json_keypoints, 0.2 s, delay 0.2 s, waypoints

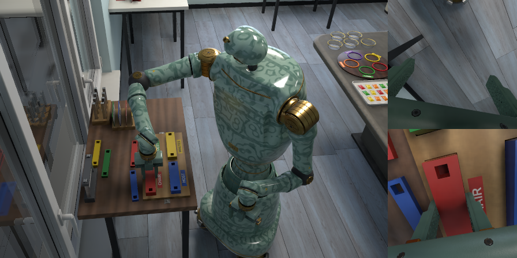R 511 -133 808, 0 0 -100, -82 57 0, 39. L 317 234 685, 0 0 -100, -18 98 0, 110. Base. Camera 1097 776 2029, -50 -55 -67, -75 66 2
{"right": {"points": [511.3, -133.5, 928.2, 535.5, -150.2, 808.2, 487.1, -116.3, 808.2]}, "left": {"points": [317.2, 233.1, 805.1, 305.8, 297.5, 685.4, 329.0, 169.6, 684.9]}, "base": [0.0, 0.0, 0.000]}

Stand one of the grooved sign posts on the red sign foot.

{"right": {"points": [510.5, -133.3, 928.3, 540.2, -154.1, 808.3, 481.4, -112.3, 808.2]}, "left": {"points": [318.3, 233.9, 805.0, 306.9, 297.8, 684.9, 328.9, 169.7, 685.1]}, "base": [0.0, 0.2, 0.000]}
